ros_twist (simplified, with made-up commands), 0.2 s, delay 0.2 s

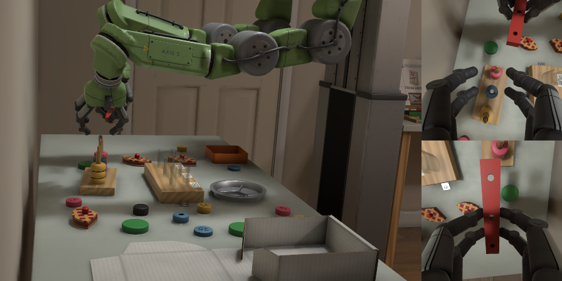R 553 -139 150, 0 -1 -100, 98 -17 0, 18, tips 18 -17 146, 18 17 146, -18 17 145, -18 -17 146. L 605 25 150, 2 -62 -79, -100 -3 0, 43, tips 19 29 147, 18 -30 147, -18 -30 147, -18 30 147. Base. Camera 778 1387 418, -31 -93 -21, -95 30 7

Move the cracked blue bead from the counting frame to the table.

right_twist: {linear: {x: 0.000, y: 0.000, z: 0.000}, angular: {x: 0.00, y: 0.00, z: 0.00}}
right_gripper: {position: 0.003}
right_thumb: {thumb_x: 0.000, thumb_y: 0.000, thumb_z: 0.000}
right_index: {index_x: 0.000, index_y: 0.000, index_z: 0.000}
right_middle: {middle_x: 0.000, middle_y: 0.000, middle_z: 0.000}
right_ring: {ring_x: 0.000, ring_y: 0.000, ring_z: 0.000}
left_twist: {linear: {x: -0.003, y: -0.002, z: -0.129}, angular: {x: 0.00, y: 0.00, z: 0.00}}
left_gripper: {position: 0.043}
left_thumb: {thumb_x: 0.000, thumb_y: 0.000, thumb_z: 0.000}
left_index: {index_x: 0.000, index_y: 0.000, index_z: 0.000}
left_middle: {middle_x: 0.000, middle_y: 0.000, middle_z: 0.000}
left_ring: {ring_x: 0.000, ring_y: 0.000, ring_z: 0.000}
cmd_vel: {linear: {x: 0.000, y: 0.000}, angular: {z: 0.00}}
